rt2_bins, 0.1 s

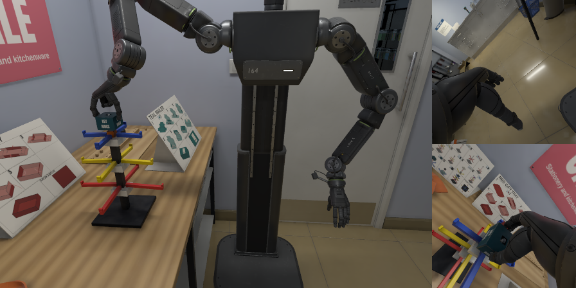R 309 -505 1157, -7 1 -100, -3 -100 -1, 52, tips 14 6 105, 18 71 105, 4 71 106, -8 34 55, -18 33 50. L 171 268 712, 0 0 -100, -100 0 0, 81, tips 13 10 103, 18 -89 104, 3 -90 105, -11 -90 102, -24 -88 86. Base. Camera 1035 -105 1386, -91 -9 -39, -9 100 -2

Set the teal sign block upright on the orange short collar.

0 128 128 126 128 128 128 137 128 128 128 128 128 128 128 128 128 128 128 128 128 128 128 128 128 128 128 128 128 0 128 128 128 128 128 128 128 128 128 128 128 128 128 128 128 128 128 128
